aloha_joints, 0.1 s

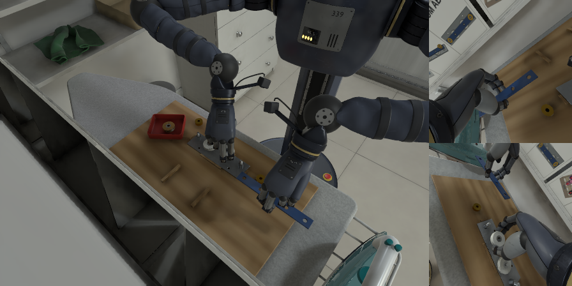R joints 87 48 -100 127 47 -62 65, 465 -104 938, -1 0 -100, 90 43 -1, 33, tips 15 23 124, 24 71 125, 6 72 125, -10 42 56, -22 42 50. L joints 91 34 -97 109 53 -70 73, 557 69 974, 0 0 -100, -99 17 0, 20, tips 16 -29 124, 24 -64 125, 5 -64 125, -10 -43 56, -22 -42 51. Torso joints 701. Base. Camera 859 129 1536, -52 -36 -78, -52 85 -5
[1.581, 0.593, -1.686, 1.894, 0.925, -1.224, 1.279, 0.21, 0.016, -0.029, 0.124, 0.024, -0.064, 0.125, 0.005, -0.064, 0.125, -0.010, -0.043, 0.056, -0.022, -0.042, 0.051, 1.516, 0.845, -1.753, 2.219, 0.827, -1.082, 1.132, 0.34, 0.015, 0.023, 0.124, 0.024, 0.071, 0.125, 0.006, 0.072, 0.125, -0.010, 0.042, 0.056, -0.022, 0.042, 0.050, 0.701, 0.000, 0.000, 0.000]

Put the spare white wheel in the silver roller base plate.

[1.581, 0.593, -1.686, 1.894, 0.926, -1.224, 1.279, 0.06, 0.017, -0.037, 0.122, 0.023, -0.062, 0.124, 0.006, -0.061, 0.123, -0.010, -0.043, 0.056, -0.022, -0.042, 0.051, 1.511, 0.849, -1.753, 2.225, 0.812, -1.080, 1.140, 0.19, 0.015, 0.034, 0.122, 0.023, 0.067, 0.125, 0.006, 0.066, 0.124, -0.010, 0.042, 0.057, -0.021, 0.041, 0.051, 0.701, 0.000, 0.000, 0.000]
